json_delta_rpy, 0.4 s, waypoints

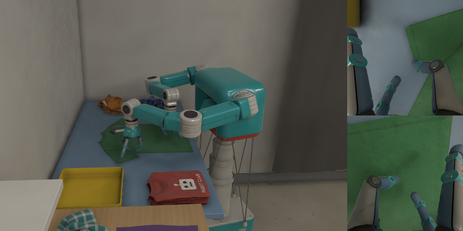R 340 18 67, 0 0 -100, 90 44 0, 34, tips 0 -24 123, 90 0 114, 0 23 123, -90 0 114. L 565 165 71, -1 0 -100, 76 -65 -1, 30, tips 0 23 123, 93 0 112, 0 -20 122, -93 0 112. Base. Camera 775 1445 786, -28 -88 -38, -96 29 4

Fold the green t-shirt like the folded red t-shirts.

{"right": {"position": {"x": -49.2, "y": 69.1, "z": -14.1}, "rotation": {"roll": 0.3, "pitch": 0.3, "yaw": -28.1}, "thumb": {"thumb_x": 0.0, "thumb_y": 0.1, "thumb_z": 0.0}, "index": {"index_x": 3.6, "index_y": 0.0, "index_z": -3.2}, "middle": {"middle_x": 0.0, "middle_y": 0.8, "middle_z": 0.1}, "ring": {"ring_x": -3.6, "ring_y": 0.0, "ring_z": -3.2}}, "left": {"position": {"x": 36.4, "y": -25.3, "z": -20.2}, "rotation": {"roll": 0.4, "pitch": -0.5, "yaw": 21.9}, "grip": 0.27, "thumb": {"thumb_x": 0.0, "thumb_y": 0.6, "thumb_z": -0.3}, "index": {"index_x": 3.0, "index_y": 0.0, "index_z": -3.0}, "middle": {"middle_x": 0.0, "middle_y": -2.9, "middle_z": 0.6}, "ring": {"ring_x": -3.0, "ring_y": 0.0, "ring_z": -3.0}}}
